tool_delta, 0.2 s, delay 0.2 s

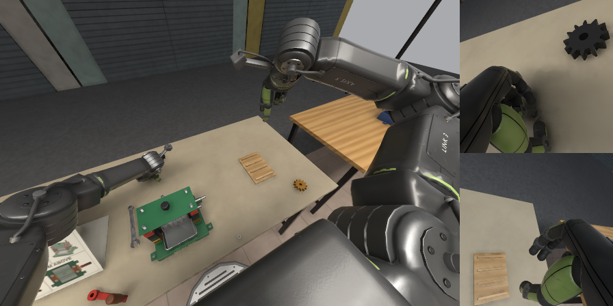R 111 266 421, -1 100 1, 12 -1 99, 38, tips 15 21 124, 23 74 125, 6 73 125, -10 40 66, -21 39 59. L -371 626 412, 1 100 1, 91 0 -41, 13, tips 17 -27 107, 18 -67 108, 6 -43 74, -10 -40 66, -22 -39 60. Base. Head -28 47. Camera 1422, 0 73 68, 100 0 0

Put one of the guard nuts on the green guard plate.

R500500500500500500499t500500500i500500500m500501500r500500500l500500500 L500500501500500500492t500495500i500507500m500500500r500500499l501500499 B500500500
